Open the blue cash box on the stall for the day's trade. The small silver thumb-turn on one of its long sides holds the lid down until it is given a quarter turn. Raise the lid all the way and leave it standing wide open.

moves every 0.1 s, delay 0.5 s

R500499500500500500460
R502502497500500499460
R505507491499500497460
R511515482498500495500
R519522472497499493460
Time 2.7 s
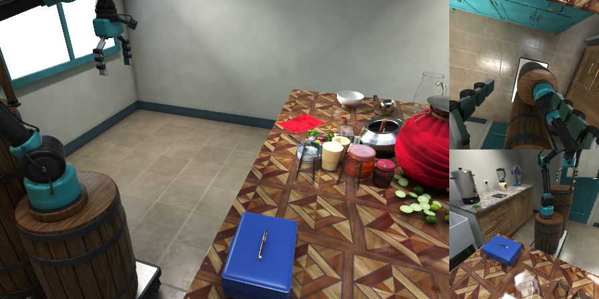C530 R412572510500600500464500407116

R523526466496499491460
R524529464496500489460
R524529463495500489462
R525529463495499489500
R525529463495499489500
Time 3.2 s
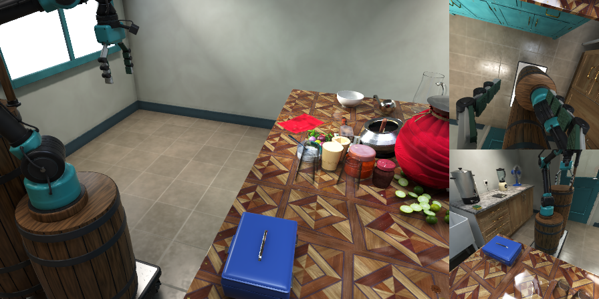C530 R418578502507600498465501406083

R524529463495499490500
R524529463495499490500
R525529463495500489500
R525528463495500489500
R524528463495499489500
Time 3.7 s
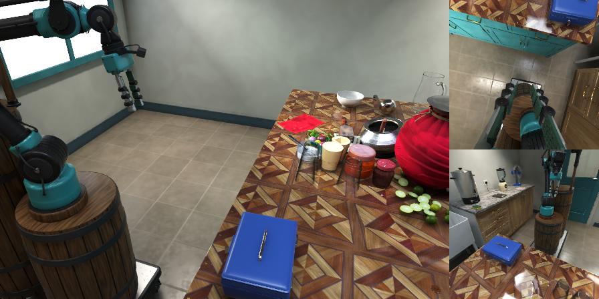C530 R431593485524597493466502406031

R524529462496499489500
R525529462496500490500
R525529463495500490500
R525529463495499489500
R525528463496499489500
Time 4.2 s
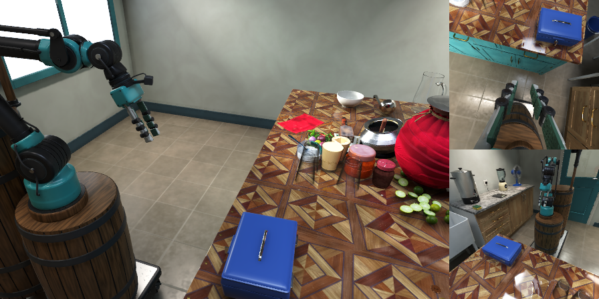C530 R446612462544589486468501405031

R525528463496500490500
R525529462495500490500
R525529462495500490500
R525529463496500490500
R525529463496500490500
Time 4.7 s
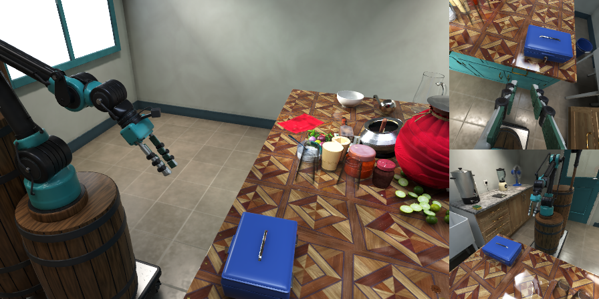C530 R461628442561577482470502405031

R524528463496499491500
R523527465496499492500
R518522472497500493500
R511514482498500495500
R505506491
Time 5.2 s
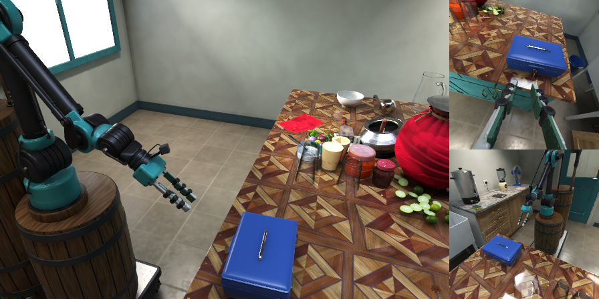C530 R476645422575562478471501404031

R502501497
hold
R500499501
hold
hold
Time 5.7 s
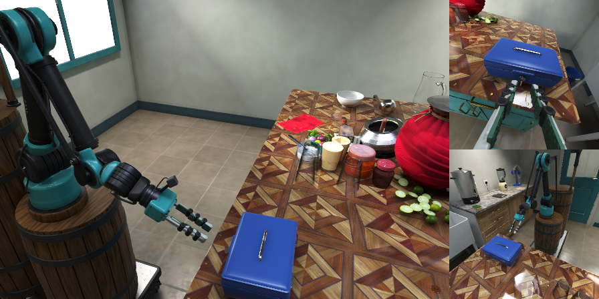C530 R484656409582551476472500404031

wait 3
R499497501
hold
hold
R500499501500500499500
R502503501
R505509501500500499500
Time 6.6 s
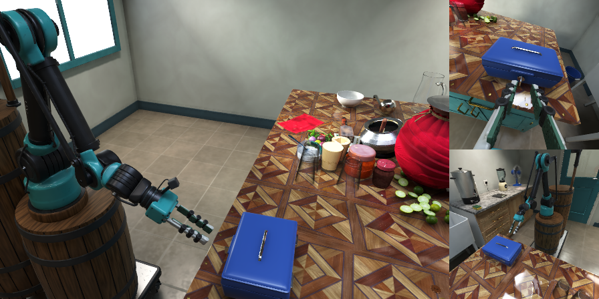C530 R485656409582552476472500404031

R512516500499500498500
R518521499499499497500
R522521497499499497500
R522518496
R517512497
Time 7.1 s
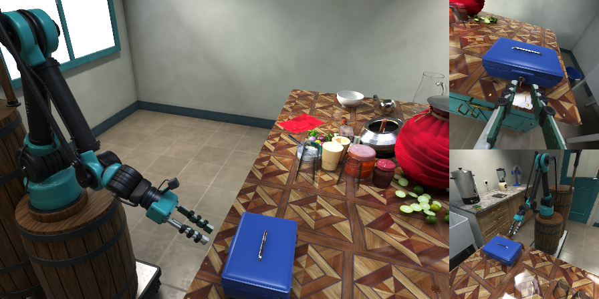C530 R486658409583551476472500404031

R511506497500500500500
R505501498
hold
hold
R499498501500500500479
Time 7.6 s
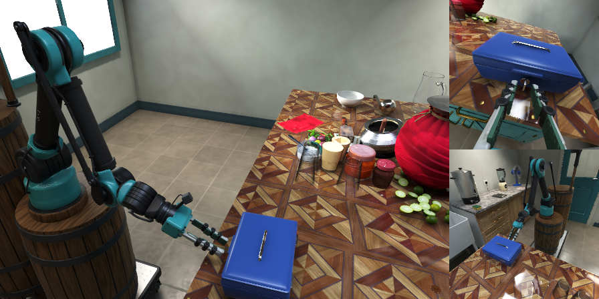C530 R497668407585547476473500404031

hold
hold
hold
hold
hold
R500499500498499500500
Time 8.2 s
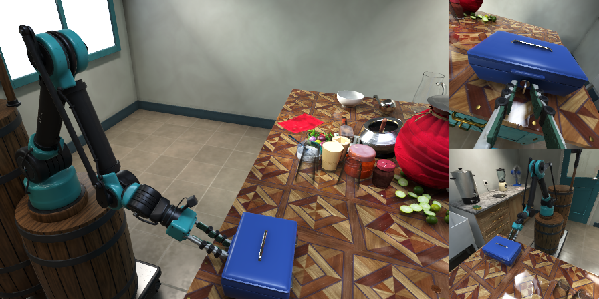C530 R498669407585547476473500404031

R500499500490494503500
R499498501480489506500
R499498501469483510500
R500499501461478512500
R500499501458476513497
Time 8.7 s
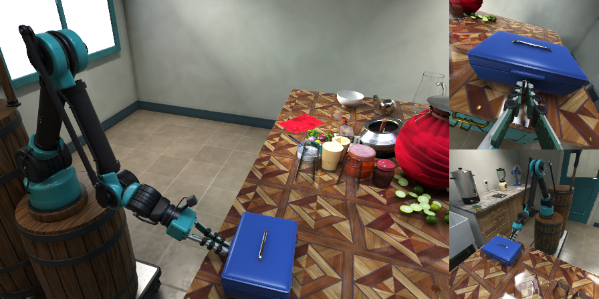C530 R498669407585547476473500404009

R500499501457476514500
R500498501458477513500
R499498501461479512500
R499498500468482510500
R499498501475486508500
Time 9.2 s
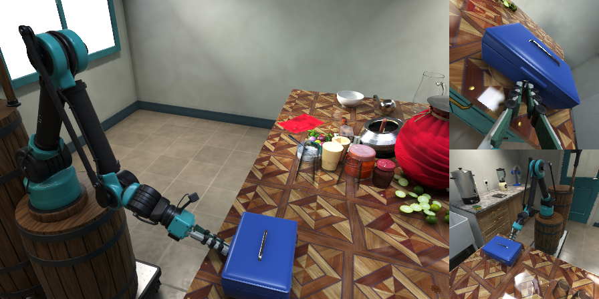C530 R498669407585547476505448415009

R499498501483490505500
R500497501490494503500
hold
R499498501499499501500
R499498501
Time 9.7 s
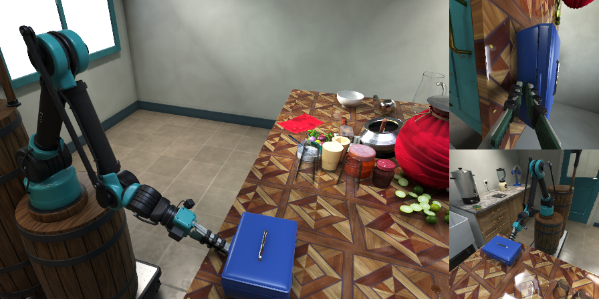C530 R498669407585547476542412477009

hold
hold
hold
R499497501
hold
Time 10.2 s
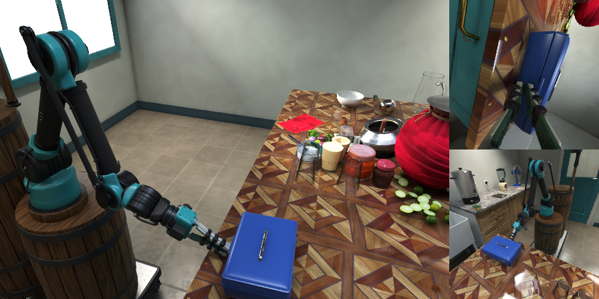C530 R498669407585547476546412491009

hold
R494493504499500500535
R490487506
R491481509500500500500
R497478511501501500500
R507478510501501499500
R515482508502501499500
R517489504
R516495501500500499500
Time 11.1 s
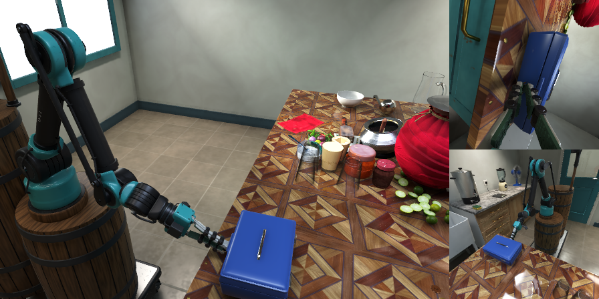C530 R496667408585547476546412491008

R513499499
R509499499
R505493499
R502485500
R501474500
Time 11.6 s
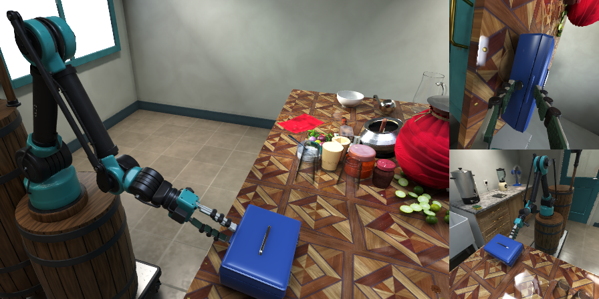C530 R501658412585548476546412487045

R503465500
R507462498
R510464497
R510471498
R508480499
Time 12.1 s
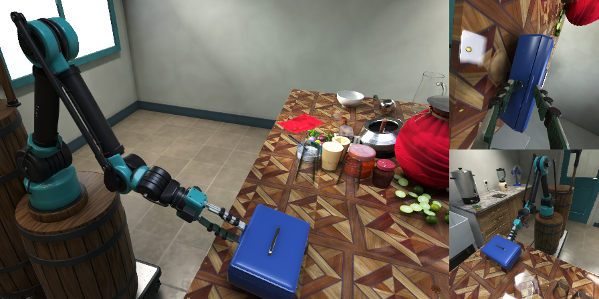C530 R506656411585547476546412487045

R504489499
R501496500
hold
hold
hold
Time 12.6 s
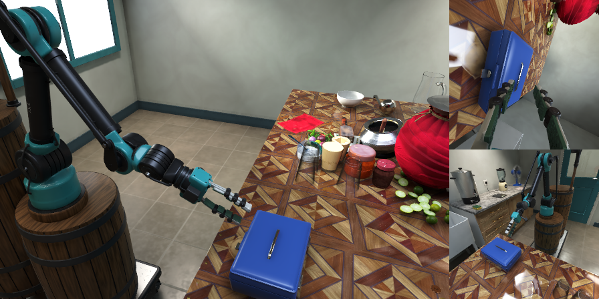C530 R510637410585548476546412487044

hold
hold
R500500500
hold
hold
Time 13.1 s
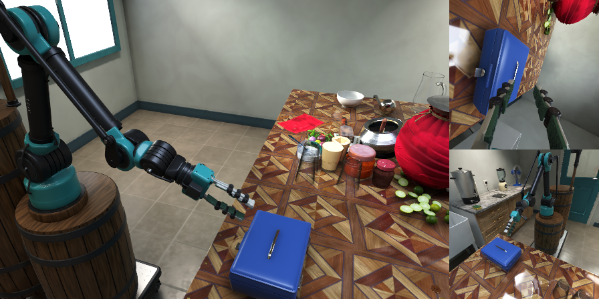C530 R511636410585547476545412487044

hold
R494501503500501500500
R489506505500503500500
R485514509500505500500
R484522513500506500500
R487527514500506500500
R492527513500505500500
R496521510500503501500
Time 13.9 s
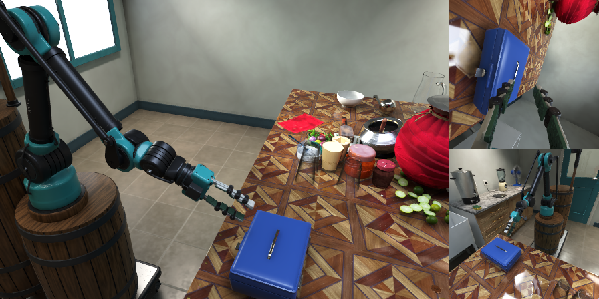C530 R510637410585547475545412487044

R499512507500502501500
R499505503
R499501502
hold
hold
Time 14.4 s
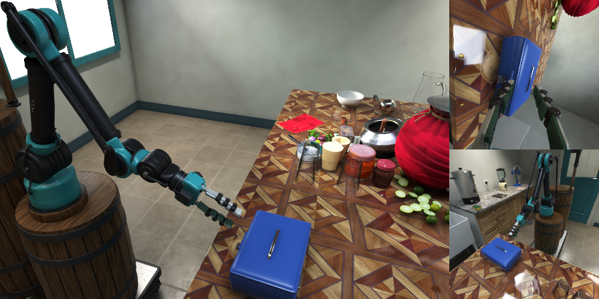C530 R503650417582546467543411483044

R500499500
hold
hold
hold
R504501499
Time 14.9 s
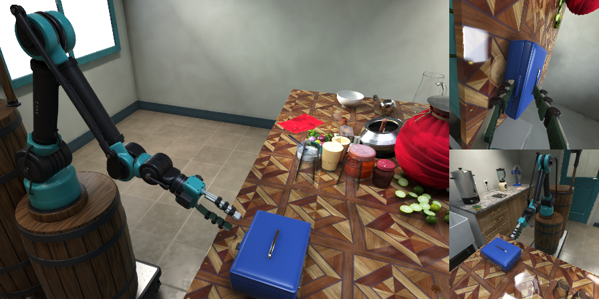C530 R503653418581547466543412482044

R509504497
R513507495500499500500
R515508494
R514507494
R512505495
R509504496
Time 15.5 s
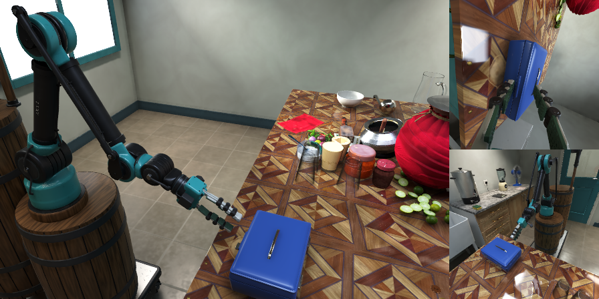C530 R505654417581547466543412482044

R506502498
R503496499
R501489500
R500486500
R500486500
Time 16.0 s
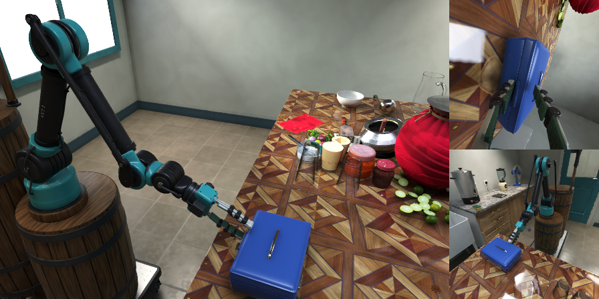C530 R513659414582547467544412482044

R499490500
hold
R499498501
hold
R500497501
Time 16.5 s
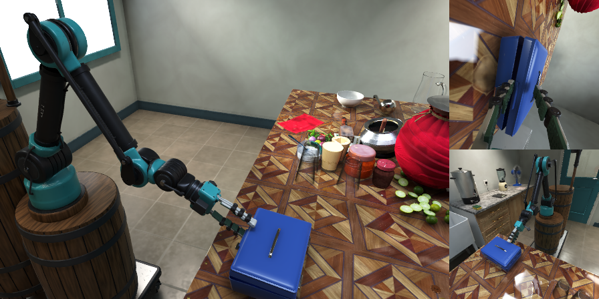C530 R514654414582547467544412482044

R501490500
R503480499
R506469497
R510463496
R510468496
R508478497
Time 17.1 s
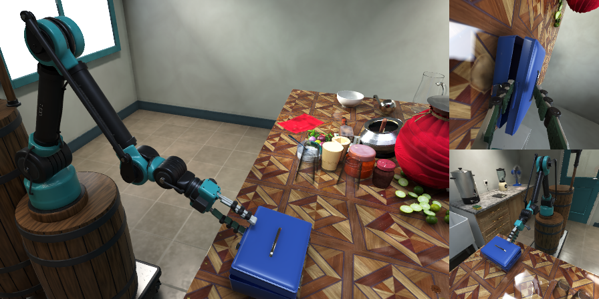C530 R514653414582547467544412482045

R504488498
R501495500
hold
hold
R503494499501499503474
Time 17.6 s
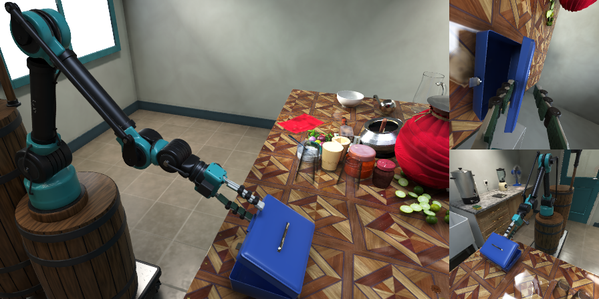C530 R519637412581548467544412482044

R508489497503499507500
R514483494505500511500
R519479492506500514500
R522478491507500516500
R523480490507500516500
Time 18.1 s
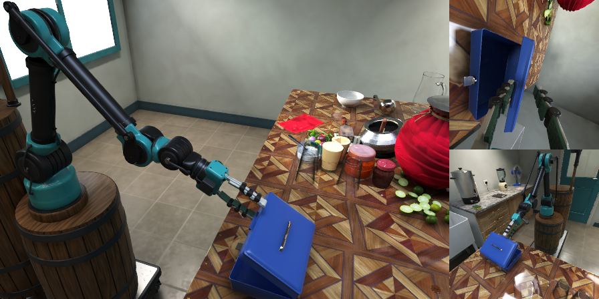C530 R520636411581549467546413482044

R525481489507500516500
R526483489507500516500
R526486489507500516500
R527488488507500515500
R528491488507500515500
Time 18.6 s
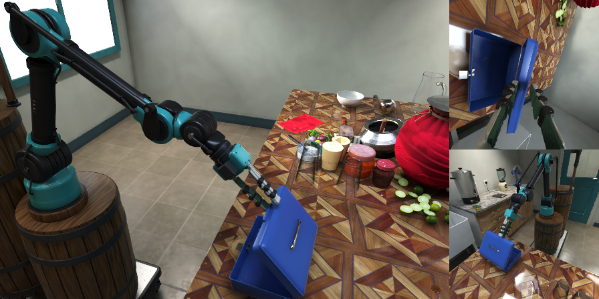C530 R530626407563573474568432473019

R527494488506500514500
R526498489503500507500
R525502489500500500500
R523504490498500495500
R522503491497500494500
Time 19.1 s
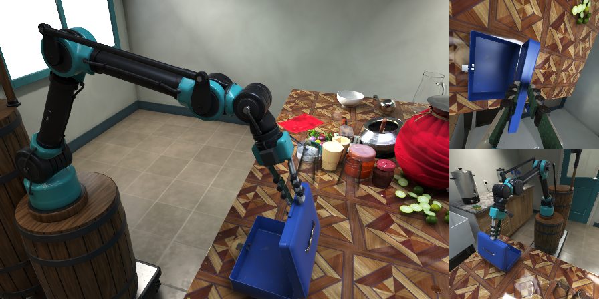C530 R545619401536592486586461466018

R519504492498500494500
R516504493498500495500
R513504494498500496500
R510503496498500497500
R505501498499500498500
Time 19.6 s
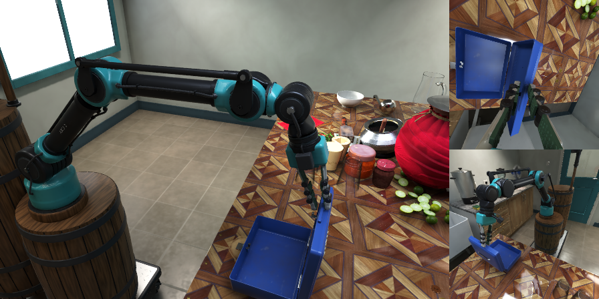C530 R558620396532594487587465465018

R501499500
hold
hold
hold
hold
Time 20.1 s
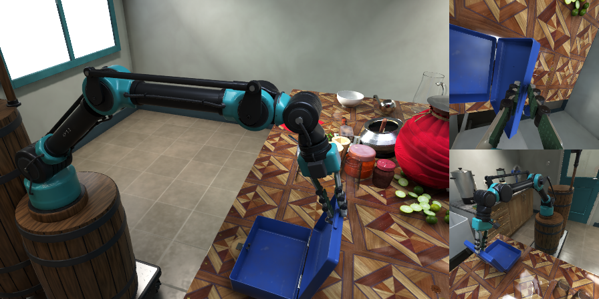C530 R566623393539591484584458466018

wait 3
R495491502500500500540
R491483504500500500540
R485474507500500500540
R479467510500500500540
R474465512500500500540
R473468512500500500530
R478476510
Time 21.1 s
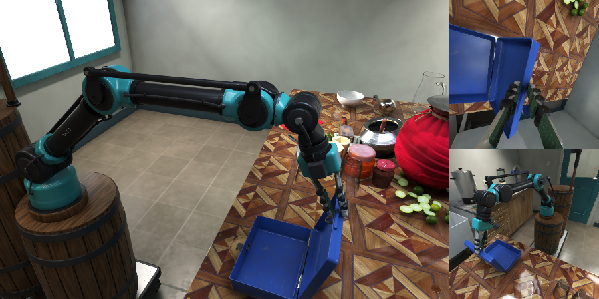C530 R565620393539591484584458466018

R485484507
R493492504
hold
hold
hold
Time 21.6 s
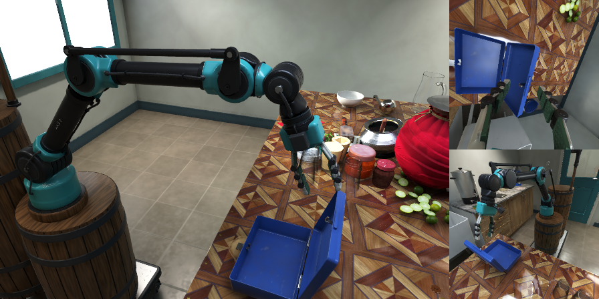C530 R552604398539591484584458466070

hold
hold
hold
hold
hold
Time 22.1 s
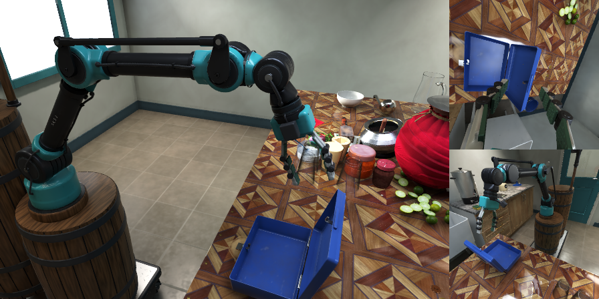C530 R550602399539591484584458466070

hold
hold
hold
hold
hold
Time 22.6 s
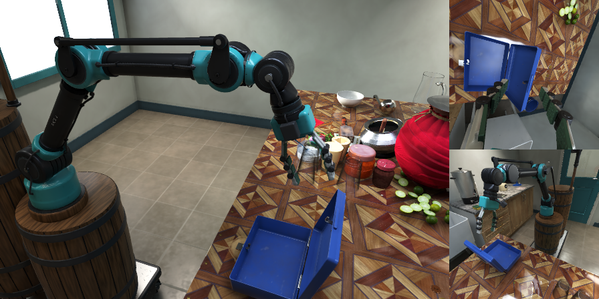C530 R550602399539591484584458466070

done
